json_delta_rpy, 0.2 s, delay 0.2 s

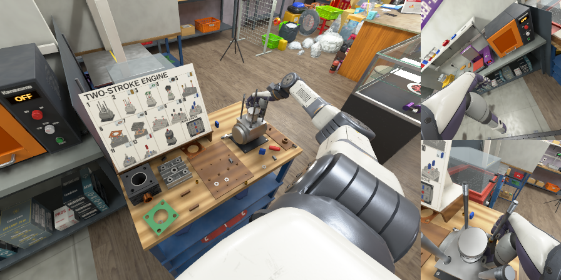R 474 -678 123, 7 36 -93, 98 -20 -1, 22, tips 17 18 111, 18 66 108, 6 43 74, -10 40 66, -21 39 59. L 395 467 515, 0 0 -100, -100 0 0, 96, tips 15 12 123, 21 -106 124, 4 -106 125, -13 -107 122, -28 -104 102. Base. Head -44 47. Camera 109 -55 685, 49 -48 -73, -70 -72 0

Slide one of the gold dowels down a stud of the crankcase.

{"right": {"position": {"x": -0.1, "y": -0.7, "z": 5.2}, "grip": 0.18, "thumb": {"thumb_x": 0.1, "thumb_y": 4.4, "thumb_z": -2.1}}, "base": {"forward": 0.0, "left": -0.1, "turn_left": 0.0}}
